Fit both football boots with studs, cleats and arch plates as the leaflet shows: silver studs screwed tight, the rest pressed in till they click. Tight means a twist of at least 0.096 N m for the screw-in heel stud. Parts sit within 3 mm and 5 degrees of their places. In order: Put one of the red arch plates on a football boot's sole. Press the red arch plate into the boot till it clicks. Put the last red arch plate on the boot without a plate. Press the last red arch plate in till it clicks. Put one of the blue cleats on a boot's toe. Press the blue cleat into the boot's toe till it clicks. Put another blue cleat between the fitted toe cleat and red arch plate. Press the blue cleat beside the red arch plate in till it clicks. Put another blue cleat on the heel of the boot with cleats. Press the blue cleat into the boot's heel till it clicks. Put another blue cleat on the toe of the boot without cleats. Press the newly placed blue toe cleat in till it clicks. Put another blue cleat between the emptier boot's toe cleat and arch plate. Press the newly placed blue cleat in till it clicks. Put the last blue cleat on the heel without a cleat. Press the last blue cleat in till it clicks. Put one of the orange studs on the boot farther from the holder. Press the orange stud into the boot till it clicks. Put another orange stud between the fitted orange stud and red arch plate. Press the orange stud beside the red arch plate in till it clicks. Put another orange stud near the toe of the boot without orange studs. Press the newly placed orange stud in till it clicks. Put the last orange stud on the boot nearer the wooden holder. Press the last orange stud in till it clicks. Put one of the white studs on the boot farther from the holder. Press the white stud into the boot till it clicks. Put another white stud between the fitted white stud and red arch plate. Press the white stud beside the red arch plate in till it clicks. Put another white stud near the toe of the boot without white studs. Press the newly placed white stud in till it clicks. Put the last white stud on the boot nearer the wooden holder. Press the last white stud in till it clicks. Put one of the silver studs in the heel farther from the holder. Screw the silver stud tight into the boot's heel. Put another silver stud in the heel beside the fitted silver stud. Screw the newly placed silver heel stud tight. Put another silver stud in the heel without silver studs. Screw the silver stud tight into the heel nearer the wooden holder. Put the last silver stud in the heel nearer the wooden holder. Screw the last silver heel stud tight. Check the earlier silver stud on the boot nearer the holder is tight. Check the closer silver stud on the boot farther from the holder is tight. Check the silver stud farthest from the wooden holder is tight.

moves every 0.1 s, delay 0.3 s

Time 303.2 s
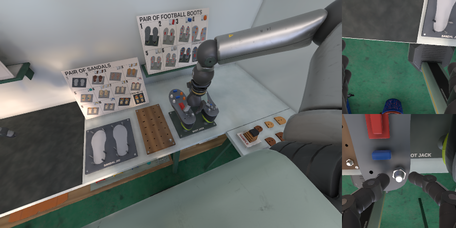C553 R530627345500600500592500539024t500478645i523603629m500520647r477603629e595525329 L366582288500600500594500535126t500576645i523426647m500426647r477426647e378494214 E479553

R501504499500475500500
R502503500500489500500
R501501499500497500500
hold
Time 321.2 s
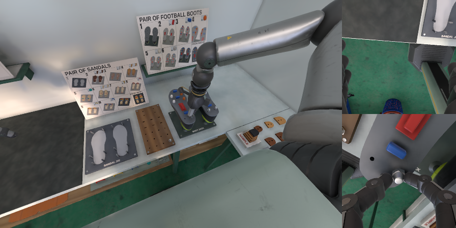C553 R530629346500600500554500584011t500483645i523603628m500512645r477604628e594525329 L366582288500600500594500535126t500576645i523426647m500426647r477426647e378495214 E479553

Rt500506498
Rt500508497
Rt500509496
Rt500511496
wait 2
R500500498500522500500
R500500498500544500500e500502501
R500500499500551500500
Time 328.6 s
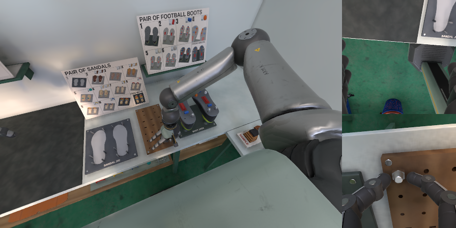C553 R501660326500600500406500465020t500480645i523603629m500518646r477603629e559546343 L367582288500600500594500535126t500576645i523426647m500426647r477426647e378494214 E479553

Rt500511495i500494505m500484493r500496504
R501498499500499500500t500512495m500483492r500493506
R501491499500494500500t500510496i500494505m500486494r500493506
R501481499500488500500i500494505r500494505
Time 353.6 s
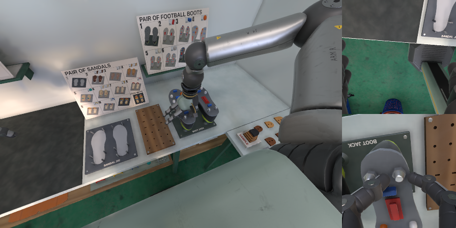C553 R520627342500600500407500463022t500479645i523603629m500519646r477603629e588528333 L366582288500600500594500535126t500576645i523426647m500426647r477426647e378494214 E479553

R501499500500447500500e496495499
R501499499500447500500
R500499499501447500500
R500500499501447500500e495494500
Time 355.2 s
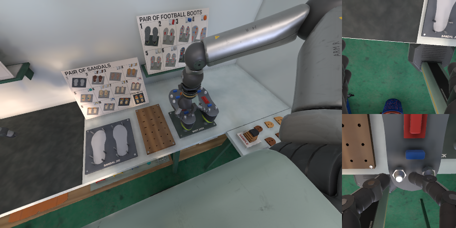C553 R520627342500600500587500550023t500479645i523603629m500520646r477603629e586523332 L366582288500600500594500535126t500576645i523426647m500426647r477426647e378494214 E479553

R500501499501462500500e495495500
R500503499500475500500
R501503500500488500500
R501501500
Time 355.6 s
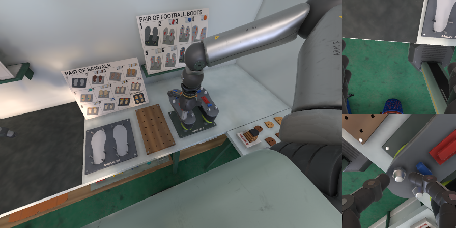C553 R520628342500600500535500594023t500479645i523603629m500520646r477603629e585522332 L366582288500600500594500535126t500576645i523426647m500426647r477426647e378494214 E479553

Rm500502501
Rm500503501
Rt500506500i500501499m500498501r500501499
Rm500487495
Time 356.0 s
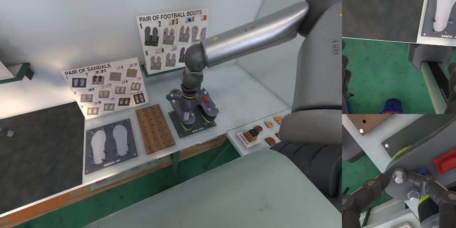C553 R520628342500600500511500599021t500479645i523603629m500518646r477603629e584521332 L366582288500600500594500535126t500576645i523426647m500426647r477426647e378494214 E479553

hold
hold
Rt500504500m500492497
Rt500506500
Rt500508500
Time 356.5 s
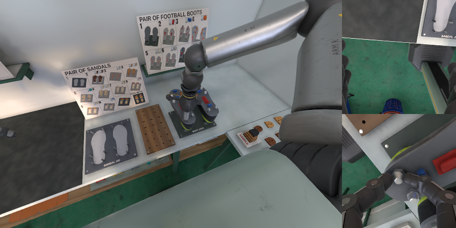C553 R520629342500600500512500599011t500483645i523603628m500511643r477603628e584521332 L366582288500600500594500535126t500576645i523426647m500426647r477426647e378494214 E479553

Rt500509499
Rt500509498
Rt500508497
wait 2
R501501500500522500500
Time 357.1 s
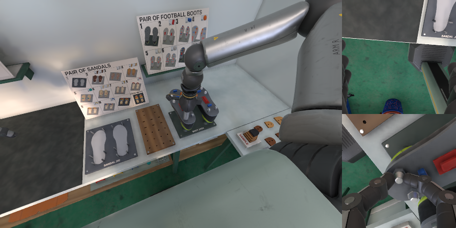C553 R520628342500600500512500599009t500486646i523604628m500513644r477603628e585521332 L366582288500600500594500535126t500576645i523426647m500426647r477426647e378494214 E479553

R501501500500543500500
R501501500500551500500e501506502
R501501500500553500500
R501501499500552500500
R502501499500552500500e501505502
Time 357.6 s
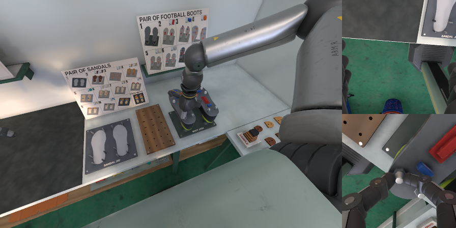C553 R520628342500600500541500591008t500487646i523604628m500513644r477603628e585522333 L366582288500600500594500535126t500576645i523426647m500426647r477426647e378494214 E479553

R502501499499553500500
R502501499499552500500
R502501499500552500500e501505501
R501501499500551500500
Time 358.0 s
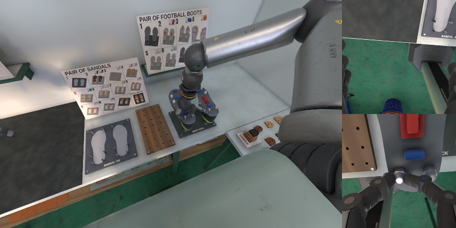C553 R520629342500600500597500525008t500487646i523604628m500513644r477603628e586525333 L366582288500600500594500535126t500576645i523426647m500426647r477426647e378495214 E479553

R501501499500552500500
R501501499499552500500
R501501499499551500500e500505502
R501501499499552500500
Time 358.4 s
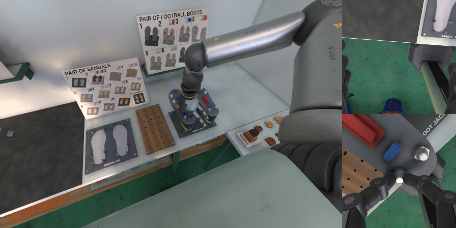C553 R520628342500600500586500449008t500487646i523604628m500513644r477603628e587527333 L366582288500600500594500535126t500576645i523426647m500426647r477426647e378494214 E479553

R501501498500552500500
R501501498500552500500e500504501
R501501499499552500500
R501501499499552500500
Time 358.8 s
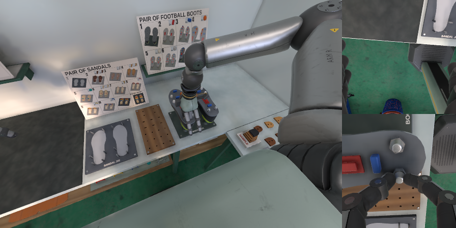C553 R520629342500600500526500403008t500487646i523604628m500513644r477603628e588530334 L366582288500600500594500535126t500576645i523426647m500426647r477426647e378495214 E479553

R501501499500551500500e500506502
R501501499500552500500e499496500
R501501499499552501500e497493499
R501501499499552501500
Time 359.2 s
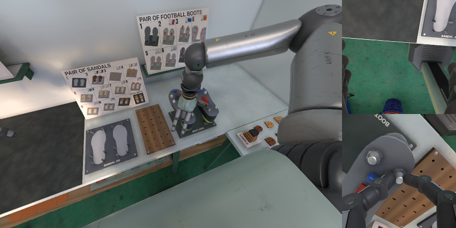C553 R520629342500600500459500409008t500487646i523604628m500512644r477603628e588532334 L366582288500600500594500535126t500576645i523426647m500426647r477426647e378494214 E479553

R500501499500552500500
R500501499500551500500e499505502
R501501499499552501500
R500501499499552501500e498498500
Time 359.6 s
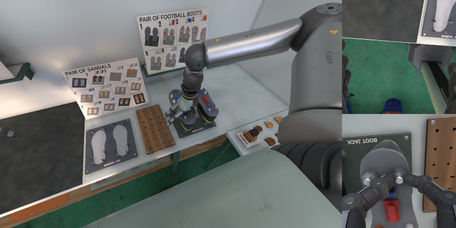C553 R520629342500600500403500474008t500487646i523604628m500512644r477603628e588531334 L366582288500600500594500535126t500576645i523426647m500426647r477426647e378495214 E479553

R500501499500552500500e496492500
R501501499500551500500
R501501500500552500500e500503501
R501501500500548501500
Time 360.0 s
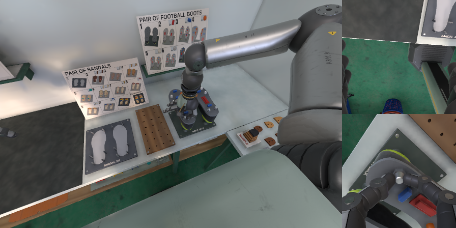C553 R520629342500600500413500550008t500487646i523604628m500513644r477603628e588531334 L366582288500600500594500535126t500576645i523426647m500426647r477426647e378495214 E479553

R501501500500530501500
R501501500500510500500
hold
hold
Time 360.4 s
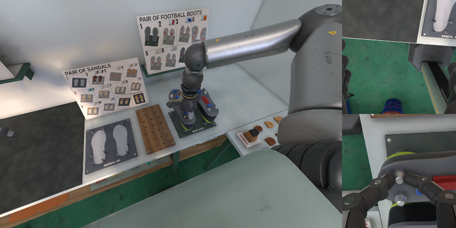C553 R520629342500600500467500594008t500487646i523604628m500513644r477603628e588531334 L366582288500600500594500535126t500576645i523426647m500426647r477426647e378495214 E479553

Rt500499499m500493497
Rt500499500m500498499
R501498500m500501500
R501496499500496500500
R501497499500478500500t500499500m500501500
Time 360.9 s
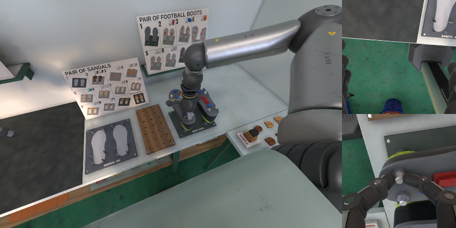C553 R520629342500600500471500596009t500486645i523604628m500512644r477603628e588532334 L366582288500600500594500535126t500576645i523426647m500426647r477426647e378494214 E479553

R501498499501459500500m500502500e499493499
R501499499501451500500t500496500m500504501
R501499499500448500500t500493500i500499501m500507502
R500499500500448500500r500499501e498496500
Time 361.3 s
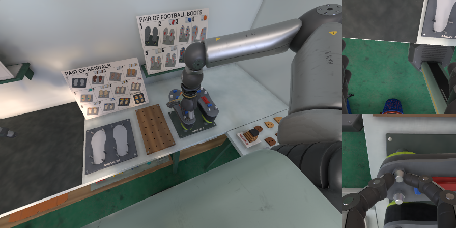C553 R520628342500600500449500586011t500485646i523604628m500514644r477603628e588531334 L366582288500600500594500535126t500576645i523426647m500426647r477426647e378494214 E479553

R500499500501448500500t500496499
R501500499501448500500m500501501e497495500
R501500499500448500500
R500499499500449500500
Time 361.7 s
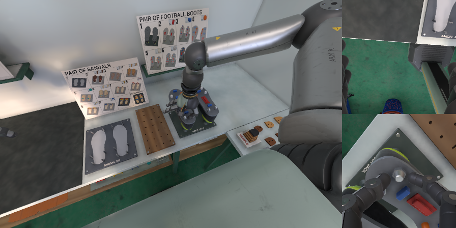C553 R520628342500600500403500525023t500479646i523603628m500520646r477603628e588529333 L366582288500600500594500535126t500576645i523426647m500426647r477426647e378494214 E479553

R501499499501449500500e497494499
R501499500501448500500
R501499500500448500500
R501500499500448500500e496493499
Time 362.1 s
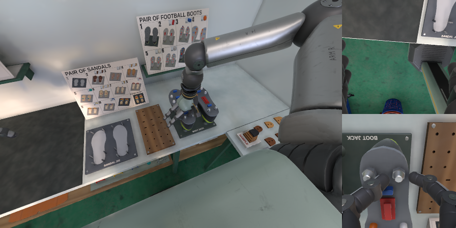C553 R520628342500600500414500449024t500478645i523603629m500520647r477603629e587527333 L366582288500600500594500535126t500576645i523426647m500426647r477426647e378495214 E479553

R501500499501449500500
R500499499501448500500
R499500500501448500500t500498501
R500500500500448500500
